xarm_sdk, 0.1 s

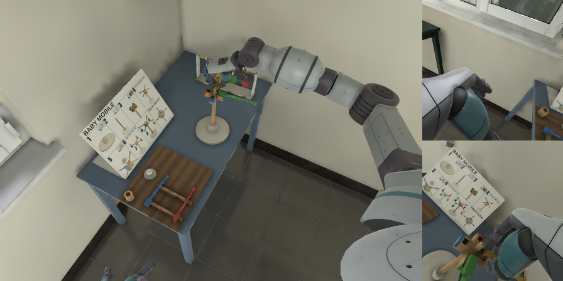R 838 -470 302, 11 -11 -99, 91 42 6, 11, tips 21 42 152, 34 73 154, 9 73 154. L 547 262 222, 43 -54 -72, -63 -75 19, 119, tips 21 14 152, 30 -130 154, 6 -130 154. Base. Camera 248 224 1251, 36 -41 -84, -73 -68 2
right.set_servo_cartesian([837.9, -470.2, 302.5, 176.7, 8.6, 114.3])
right.set_gripper_position(75)
right.move_thumb(21.2, 42.1, 152.4)
right.move_index(33.6, 73.1, 154.4)
right.move_middle(9.2, 73.0, 154.1)
left.set_servo_cartesian([547.0, 262.3, 222.5, 165.4, -41.9, -30.1])
left.set_gripper_position(850)
left.move_thumb(21.4, 13.5, 151.9)
left.move_index(29.9, -129.6, 153.6)
left.move_middle(5.8, -130.1, 154.5)
base.move(0.0, 0.0, 0.0)

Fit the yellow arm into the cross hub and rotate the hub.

right.set_servo_cartesian([833.1, -471.4, 301.6, 176.7, 8.9, 105.3])
right.set_gripper_position(0)
right.move_thumb(23.2, 59.3, 146.6)
right.move_index(31.8, 63.9, 151.2)
right.move_middle(8.5, 64.5, 150.2)
left.set_servo_cartesian([547.0, 262.2, 222.5, 165.4, -41.8, -30.0])
left.move_thumb(21.3, 13.5, 151.9)
